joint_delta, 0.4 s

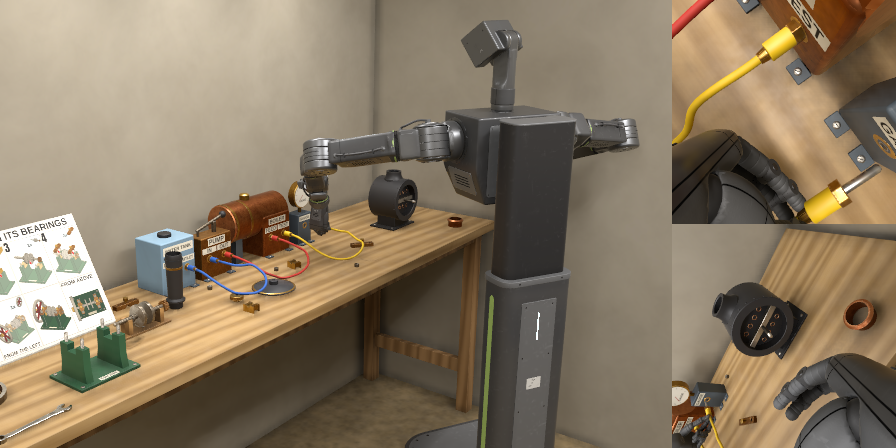R joints 48 82 -72 110 152 -32 34, 452 -220 230, -7 100 -3, 76 3 -64, 46, tips 13 10 105, 20 69 106, 6 69 105, -8 33 56, -18 33 50. L joints 75 55 -103 80 91 -46 149, 584 293 70, 52 -64 -57, 28 -50 82, 4, tips 12 -27 105, 20 -43 105, 6 -43 106, -8 -36 47, -18 -35 43. Torso joints 756. Base. Camera -1781 1326 838, 87 -40 -28, -41 -91 1

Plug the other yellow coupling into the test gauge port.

R500500500500500500500501t500500500i500500500r500500500l500500500 L498498500496498502500496t501489497i499505499m499507497r500501500l501501501 B500500500
